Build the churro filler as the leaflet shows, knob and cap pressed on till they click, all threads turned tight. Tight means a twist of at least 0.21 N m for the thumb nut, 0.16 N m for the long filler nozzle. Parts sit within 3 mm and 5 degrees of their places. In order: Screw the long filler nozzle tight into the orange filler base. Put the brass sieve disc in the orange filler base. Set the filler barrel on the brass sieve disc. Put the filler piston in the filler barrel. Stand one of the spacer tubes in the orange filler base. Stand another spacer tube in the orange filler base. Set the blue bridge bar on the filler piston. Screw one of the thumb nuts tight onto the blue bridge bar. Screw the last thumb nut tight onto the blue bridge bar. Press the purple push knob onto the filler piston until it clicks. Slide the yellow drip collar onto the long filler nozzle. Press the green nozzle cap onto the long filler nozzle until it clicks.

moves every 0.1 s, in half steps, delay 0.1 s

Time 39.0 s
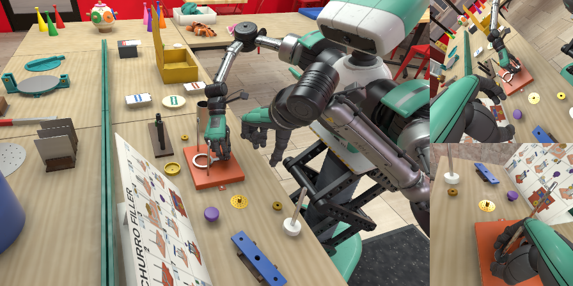C539 R515661437531594489467500406023t515527624i524563626m506567626r490540566l479539560e540592542 L530595360501600500534500406045t515483624i523423625m506423625r490460566l479461559e606591323

R505502501500562500500i499499500m500498499
R505502501500562500500t500505499i499498499m500495498r500500499l500500499
R505502501500566500500t501510498i498496498m500493498r500500497l500500497
R505502501500574500500t501513497i499493498m500492498l501500497
R503502501500580500500t501510498i499494498m500493498r500500497
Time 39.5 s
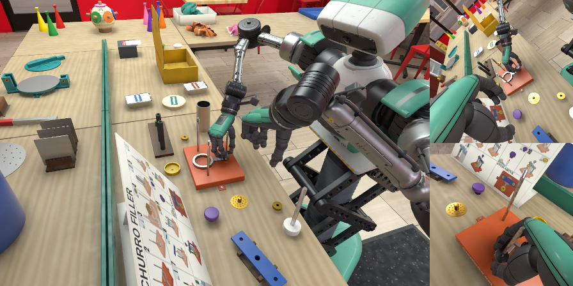C539 R515661436521595475423501437020t515529624i524561625m506567625r490540565l479539559e543590546 L530595360501600500534500406045t515483624i523423625m506423625r490460566l479461559e606591323

R503502501501592502500t501510497i499494498m500492497r500500497l501501498
R503502501501606502500l500500498e434518406
R504502502500616500500t501511497r500500497l500500498
R502500503502618499500r500500497l500500498e435524360
R504500502503606501500
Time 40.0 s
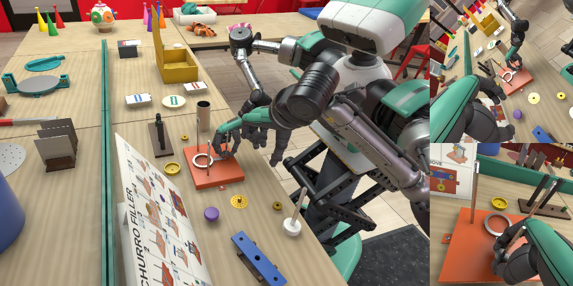C539 R514661436495594467401500516018t515530624i524559625m507566625r491540560l479540555e532596531 L530595360501600500534500406045t515483624i523423625m506423625r490460566l479461559e606591323

R504500502503582501500r499501498l500501498
R504500502501552502500
Rt501506498i499498499m499495498l500501498
Rr500501499
Rt501507498l500501499
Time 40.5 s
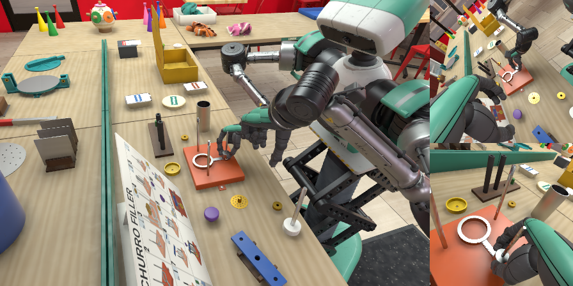C539 R514661436477594477429500571018t515529624i524559625m506566625r490541557l478541552e525602510 L530595360501600500534500406045t515483624i523423625m506423625r490460566l479461559e606591323

Rt500508498
Rt500504499i500498499m500498499
Rt500499500i501500500m501500500l500499500
R504500502500486500500i500501500m500501500e501488513
R504500502500462500500t500498500i500502500m500502500
R502500503500430500500t500498500i499503500m500502500
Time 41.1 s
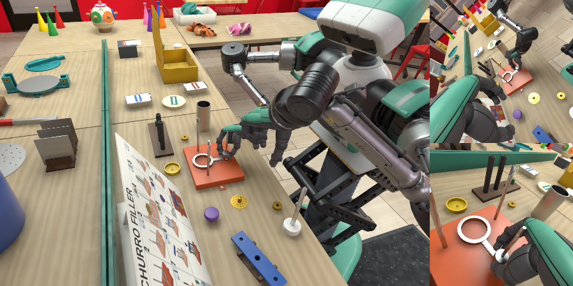C539 R514661436478594476427500568021t516528624i524560625m506567625r490541557l478541551e526601511 L530595360501600500534500406045t515483624i523423625m506423625r490460566l479461559e606591323

R502502503499400498500t500497500i500503500m500503500e538470614
R502500503499384498500i500503500m500503500
R504500502500378500500t500498500i500506500m500502500r500499502l501500501e563474618
R504500502498388501500i500506500r500499504l501499505
R501498502498406501500t500499501e532472544
